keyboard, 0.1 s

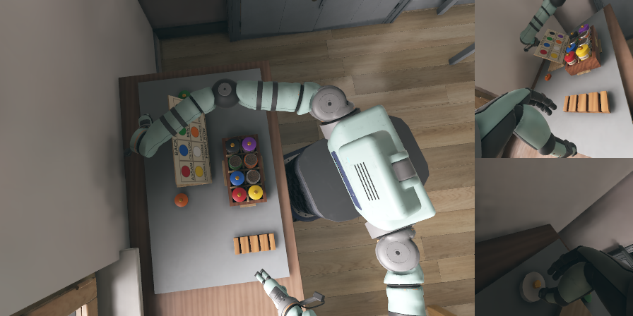R -323 1034 257, 0 100 0, -30 0 95, 24, tips 12 21 105, 17 57 105, 4 58 105. L 103 940 -252, 0 100 0, 79 0 -61, 59, tips 13 -3 105, 18 -75 105, 3 -75 105. Base. Camera 1105, 0 99 14, 100 0 0

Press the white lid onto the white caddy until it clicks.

R> d1 x1 L> x1
